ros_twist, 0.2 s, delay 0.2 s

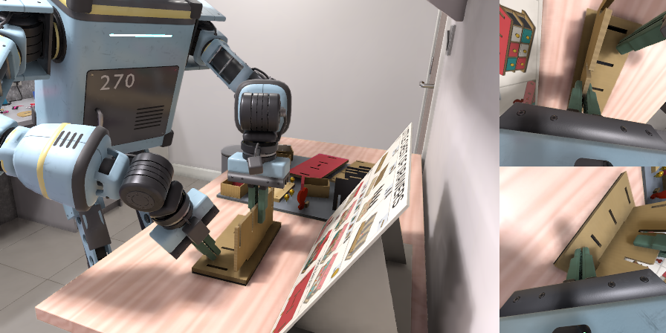R 547 -121 28, 5 58 -81, 8 81 58, 2. L 569 -18 77, 2 -1 -100, -91 -42 -2, 5. Base. Camera 1037 -539 426, -65 68 -33, 72 70 3

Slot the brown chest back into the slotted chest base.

right_twist: {linear: {x: 0.000, y: 0.000, z: 0.000}, angular: {x: 0.00, y: 0.00, z: 0.00}}
right_gripper: {position: 0.007}
left_twist: {linear: {x: 0.003, y: 0.004, z: -0.006}, angular: {x: 0.02, y: 0.01, z: 0.00}}
left_gripper: {position: 0.000}
cmd_vel: {linear: {x: 0.000, y: 0.000}, angular: {z: 0.00}}
